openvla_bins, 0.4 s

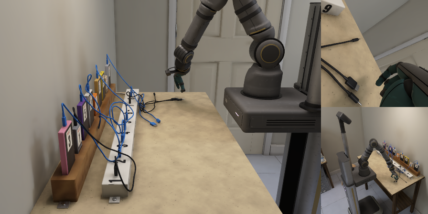R 91 -75 1365, 18 91 37, -22 -33 92, 29, tips 13 10 92, 14 67 92, 6 37 62. Base. Camera 1243, 1 -95 -33

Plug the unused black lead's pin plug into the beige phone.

131 135 134 131 124 114 33 129 136 129 128 123 128 128 128 128 128 128 128
